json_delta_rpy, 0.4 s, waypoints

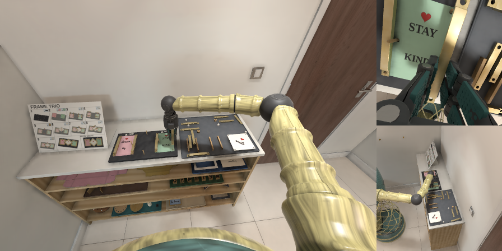R 783 -11 92, 0 -1 -100, -6 -100 0, 15. Base. Head -9 40. Camera 134 -13 721, 75 -11 -65, -15 -99 0

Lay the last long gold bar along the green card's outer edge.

{"arm": {"position": {"x": -1.0, "y": 4.7, "z": -33.9}, "rotation": {"roll": 0.0, "pitch": 0.0, "yaw": 1.2}, "grip": 0.00}, "head": {"pan": 0.1, "tilt": 0.0}}
